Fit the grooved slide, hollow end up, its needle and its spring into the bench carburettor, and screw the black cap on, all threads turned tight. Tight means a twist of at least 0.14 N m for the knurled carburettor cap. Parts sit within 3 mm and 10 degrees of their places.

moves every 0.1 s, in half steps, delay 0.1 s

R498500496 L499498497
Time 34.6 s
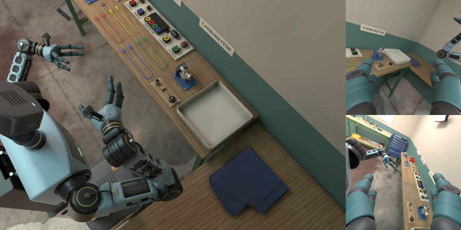C566 R445671340458529586575457551112t519434631i519566631m481566631r481434631e496724280 L390729421597507477482461410112t519566631i519434631m481434631r481566631e316751364

R498494496 L499494497
R498482496e500484500 L499482497e500484500
R499464497e500466500 L498464496e500466500
R499448497e500450500 L498448496e500452500
R498438496e503438502 L498438496e499446502
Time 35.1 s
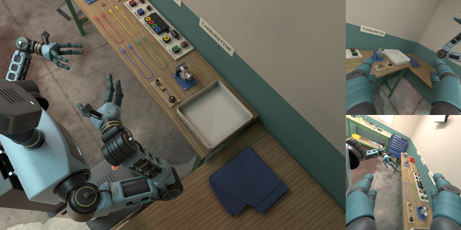C566 R445665340458529586575457551112t519434631i519566631m481566631r481434631e497719281 L390723421597507477482461410112t519566631i519434631m481434631r481566631e316747364

R499438494e502438504 L499436497e499446504
R499442497e502444501 L499442497e499446502
R499446497e500448500 L499444497e500446500
R499444497e500446500 L499444497e500446500
R499446494e500448500 L499446497e500446500
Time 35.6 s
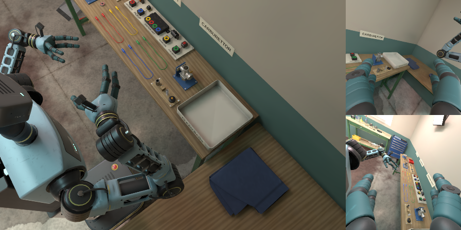C566 R445654340458529586575457551112t519434631i519566631m481566631r481434631e497707281 L390712421597507477482461410112t519566631i519434631m481434631r481566631e316735365

R499450494e498452499 L499450497e501448498
R498460496e496462495 L498460496e502448494
R499474497 L498474496
hold
hold
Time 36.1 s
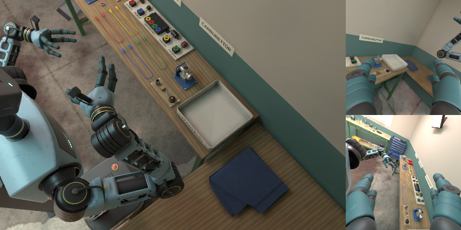C566 R445646340458529586575457551112t519434631i519566631m481566631r481434631e496700280 L390705421597507477482461410112t519566631i519434631m481434631r481566631e316727364

hold
hold
L499498497 B505500500
B515500500
B527500499
B537500499
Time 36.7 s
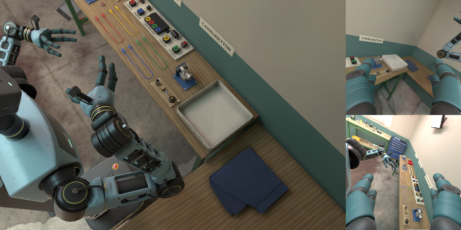C566 R448645342459529586575456550112t519434631i519566631m481566631r481434631e501700284 L393704423597507477481461410112t519566631i519434631m481434631r481566631e321727368

B545500499
B551500499
B553500499
B553500499
B550500499
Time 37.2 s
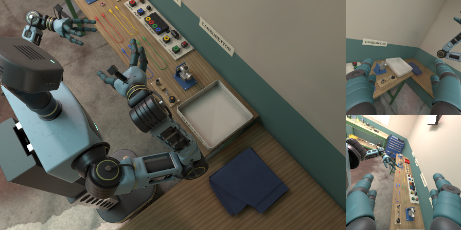C566 R470646358459529586575457550112t519434631i519566631m481566631r481434631e523700300 L416705439597507477481461410112t519566631i519434631m481434631r481566631e343727384

B545500499
B537500499
B527500499
B516500500
hold
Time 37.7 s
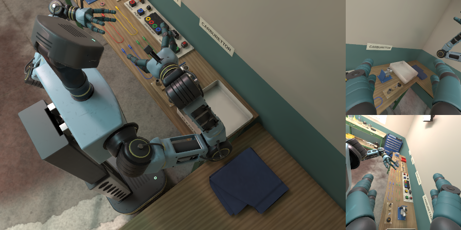C566 R487646370459529586575457550112t519434631i519566631m481566631r481434631e538699310 L433705452597507476481461410112t519566631i519434631m481434631r481566631e358727395

hold
hold
R501500498
hold
hold
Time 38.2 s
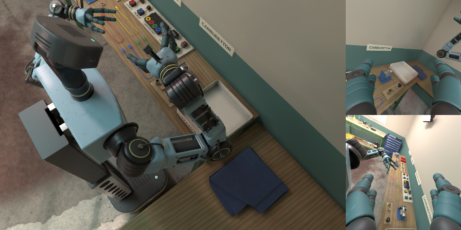C566 R486646370459529586575457550112t519434631i519566631m481566631r481434631e537700310 L432705451597507477481461410112t519566631i519434631m481434631r481566631e358727395

hold
hold
hold
L509512497512500503500t500492500i500509500m500509500r500492500
L526530501523500508500t500488500i500512500m500512500r500488500
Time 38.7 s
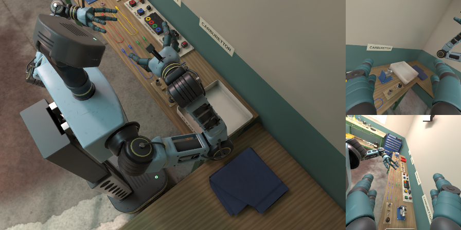C566 R486646370459529586575457550112t519434631i519566631m481566631r481434631e538700310 L433705451597508477481462409112t519564631i519436631m481436631r481564631e358727395

R503500499 L545552504541502515500t500489500i500511500m500511500r500488500
L559570505553504521500t500489500i500511500m500511500r500489500
L570582503564508526500t500489500i500511500m500511500r500489500
L575588502570512528500t500489500i500511500m500511500r500489500
L569582500566514527500t500489500i500511500m500511500r500489500
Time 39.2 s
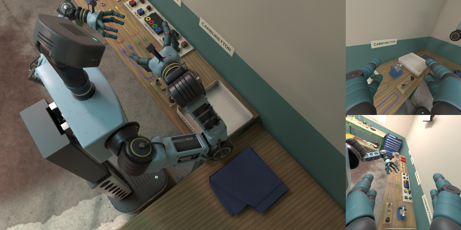C566 R487646370459529586575457550112t519434631i519566631m481566631r481434631e537700310 L445720453593530480480495402075t519545631i519454631m481454631r481546631e361728399

L562572500558514524500t500489500i500511500m500511500r500489500
L559566498556516525500t500489500i500511500m500511500r500489500
L561566495556518525500t500495500i500511500m500511500r500489500
L566566491559522527500t500495500i500505500m500505500r500495500
L568566485559524530500i500505500m500505500r500495500
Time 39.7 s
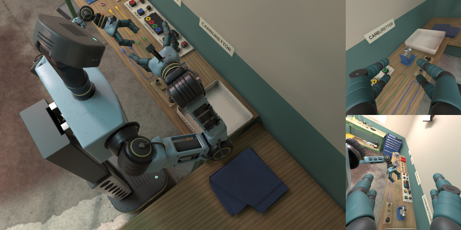C566 R487646370459529586575457550112t519434631i519566631m481566631r481434631e538700310 L459736453583553486466530411048t519532631i519468632m481468632r481532632e362727407

L564558480558526529500t500492498i500510498m500510498r500490498
L558552474553528528500t500499499i500502499m500502499r500498499
L557548466554532531500
L554546459554536534500t500502501
L546538456552538534500
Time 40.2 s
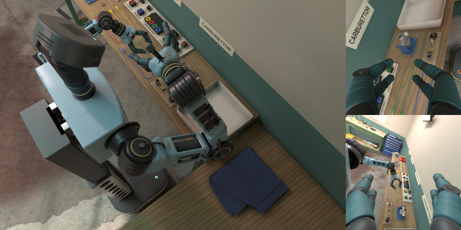C566 R487646370459529586575457550112t519434631i519566631m481566631r481434631e538700310 L472748448567574495440550438042t519529631i519471631m481471631r481529631e365722422

L536530457546536533500
L527524453543540536500e558482568
L522520449544544539500e568482567
L512514450541544539500e572482562
L504512455537542539500e571484552
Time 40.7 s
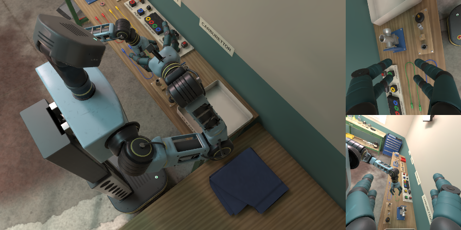C566 R487646370459529586575457550112t519434631i519566631m481566631r481434631e538699310 L478754439545589505414545476042t519529631i519471631m481471631r481529631e377718437

L502526458527540542500e580492541
L505548463518540548500e594502531
L513578477503532550500e603504525
L520600492491520549500e603504518
L521606502485508541500e588510505
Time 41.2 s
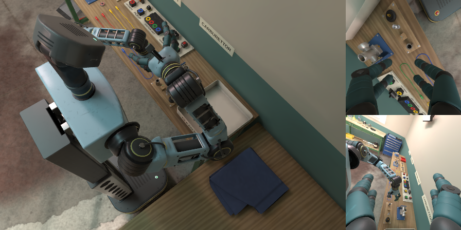C566 R487646370459529587575457550112t519434631i519566631m481566631r481434631e538699310 L479767433515599507401515504042t519529631i519471631m481471631r481529631e396718444

L516600506486502532500
L508580503491500518500
L503560499496500509500
L499534497
hold
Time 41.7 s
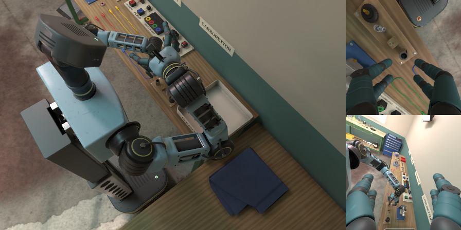C566 R487646370459529586575457550112t519434631i519566631m481566631r481434631e538699310 L481783434500600500400500504042t519529631i519471631m481471631r481529631e405721442

hold
hold
hold
hold
hold
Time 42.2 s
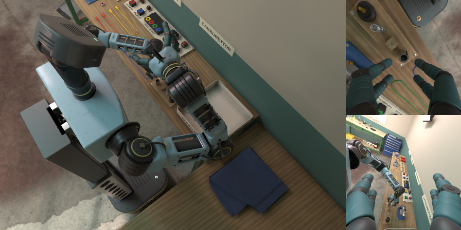C566 R487646370459529586575457550112t519434631i519566631m481566631r481434631e538699310 L481784433500600500400500504042t519529631i519471631m481471631r481529631e405721442

hold
L497498498
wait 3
L498510499t500497499i500503500m500503500r500497500
L498520499t500487497i500518496m500518496r500482496
L497530501t500497500i500504500m500504500r500496500e504498501
L497532501t500487496i500519494m500519494r500481494e505494503
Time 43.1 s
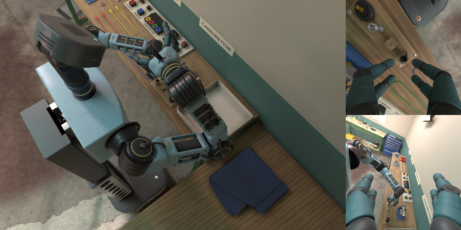C566 R487646370459529586575457550112t519434631i519566631m481566631r481434631e538699310 L481786434500600500400500504025t519521630i519480629m481480629r481520629e405721442

L497530501t500504501i500495502m500495502r500505502
L498526499
L498516499501500498500i500489503m500490503r500510503
Lt500503501i500489503
Li500492503
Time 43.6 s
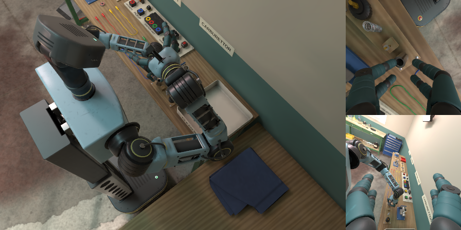C566 R487646369459529587575457550112t519434631i519566631m481566631r481434631e537700310 L481790433501600500400501504034t519525631i519475630m481476631r481524631e406720442

Li500496502
Li500501501
L499498497i500503500
hold
hold
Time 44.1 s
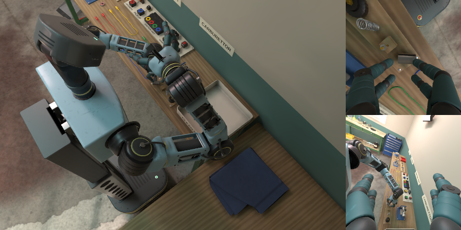C566 R487646370459529586575457550112t519434631i519566631m481566631r481434631e538699310 L481792434500600501400500504035t519525631i519474631m481475631r481524631e406721442

hold
L496492499500486500500t500502500i500498500m500497500r500503500
L494486498500470500500
L489484498500448500500
L488486497500432500500
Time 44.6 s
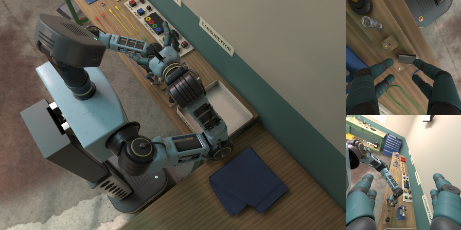C566 R487646370459529586575457550112t519434631i519566631m481566631r481434631e538699310 L480790434500600501401500489038t519527631i519473631m481473631r481527631e405721442

L487490494500418500500
L488494492501410498500
L488496489499406497500e485520483
L488496489498406499500e486522478
L489498488498406499500
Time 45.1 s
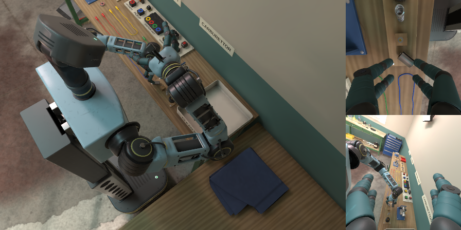C566 R487646370459529586575457550112t519434631i519566631m481566631r481434631e538699310 L478789432501600500431501428039t519527631i519473631m481473631r481527631e402724439

L492498487500406500500
L493498486500410500500
L496498485500418500500
L498498489500434500500
L498498492500452500500
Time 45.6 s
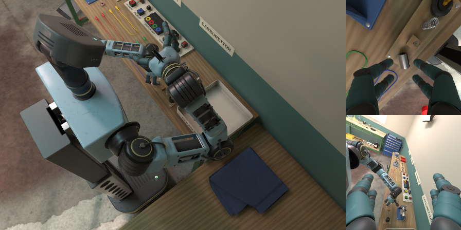C566 R487646370459529586575457550112t519434631i519566631m481566631r481434631e537699310 L477788430500600500480500402039t519527631i519473631m481473631r481527631e400727435

L499498494500472500500
hold
hold
hold
hold
L497512498e501508491
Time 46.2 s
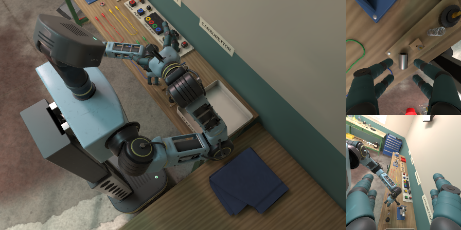C566 R487646370459529586575457550112t519434631i519566631m481566631r481434631e537699310 L477788430500600500492500400039t519527631i519473631m481473631r481527631e400728434

L496524499
L496532499
L498532499
L498532499
L498528499
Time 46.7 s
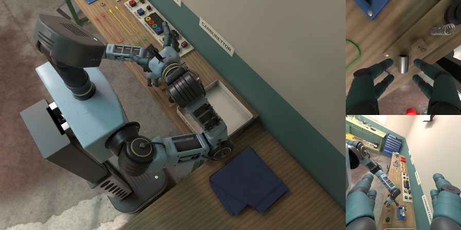C566 R487646370459529586575457550112t519434631i519566631m481566631r481434631e538699310 L476794430500600500492500400039t519527631i519473631m481473631r481527631e400730432

L498518499
hold
hold
hold
Lt500494500i500507500m500506500r500494500
L499500497t500499500i500503499m500502500r500498500
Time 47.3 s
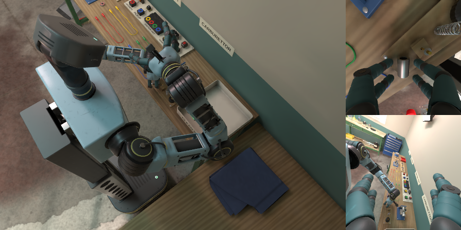C566 R487646370459529586575457550112t519434631i519566631m481566631r481434631e538699310 L476797430500600500492500400036t519526631i519474631m481474631r481526631e401730432

Lt500495499i500508498m500507499r500493499
Lt500495500i500506500m500505500r500495500
L498500499t500496500i500504500
Lt500496501i500503501m500504501r500496501
Lt500499500i500501500m500501500r500499500
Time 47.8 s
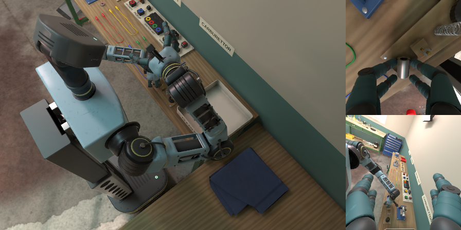C566 R487646370459529586575457550112t519434631i519566631m481566631r481434631e538699310 L476797430500600500492500400023t519520631i519481631m481480631r481519631e401730432

Lt500496499i500506498m500506498r500494498
Lt500493497i500511496m500510496r500490496
Lt500492497i500513495m500511496r500489496
Li500512496
L498492499t500492498i500513496m500505499r500495499
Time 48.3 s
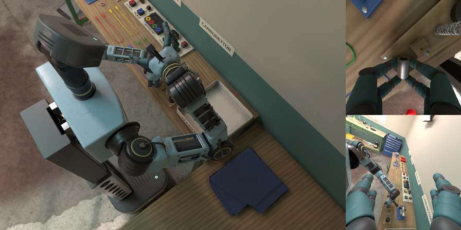C566 R487646370459529586575457550112t519434631i519566631m481566631r481434631e538699310 L476797430500600500492500400019t519518630i519483630m481491627r481509627e401730432

L498488499
L498488499
hold
hold
Lt500493498i500512496m500500499r500500499
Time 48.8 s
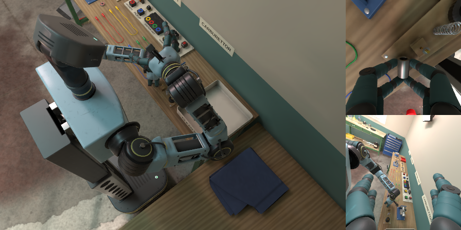C566 R487646370459529586575457550112t519434631i519566631m481566631r481434631e538699310 L476795430500600500492500400019t519518631i519483631m481493627r481507628e400730432

Lt500494498i500511496m500499500r500501500
hold
L498494499t500496499i500508498m500497502r500503502
L497486498t500497499i500506498m500495502r500505502
L496480499i500505499m500494502r500506502
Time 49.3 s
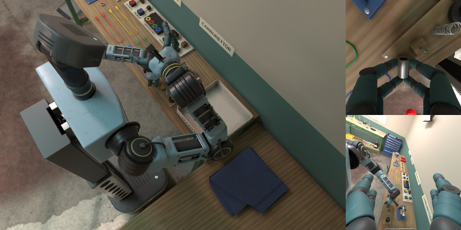C566 R487646370459529586575457550112t519434631i519566631m481566631r481434631e538699310 L476795430500600500492500400020t519518631i519482631m481490629r481510629e400730432

L494476498t500498500i500504499
L494474498m500496501r500504501
L494474498t500498500i500503499
L493474500t500498499m500498501r500502501
L496474499
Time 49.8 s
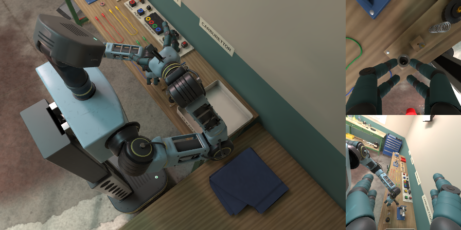C566 R487646370459529586575457550112t519434631i519566631m481566631r481434631e537699310 L475790430500600500492500400020t519518631i519482631m481485630r481515630e399728434

L496476499t500499499m500498500r500501500
L494476498t500499500m500499500r500501500
L494480498i500502499
L496488499
hold
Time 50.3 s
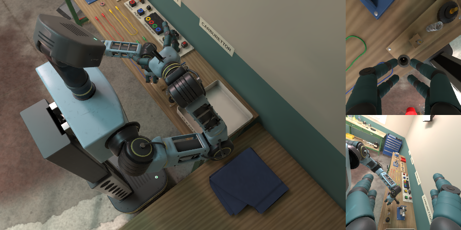C566 R487646370459529586575457550112t519434631i519566631m481566631r481434631e537699310 L474785430500600500492500400021t519519631i519482631m481484630r481516630e398727435

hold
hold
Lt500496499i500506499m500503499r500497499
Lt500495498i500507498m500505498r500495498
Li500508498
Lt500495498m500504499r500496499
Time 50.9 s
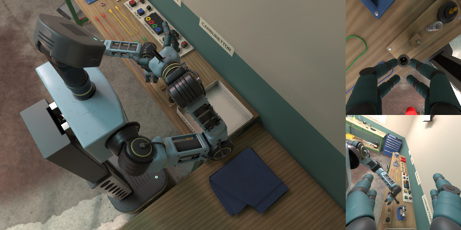C566 R487646370459529586575457550112t519434631i519566631m481566631r481434631e538699310 L474785430500600500492500400019t519518631i519483631m481487629r481513629e398727435

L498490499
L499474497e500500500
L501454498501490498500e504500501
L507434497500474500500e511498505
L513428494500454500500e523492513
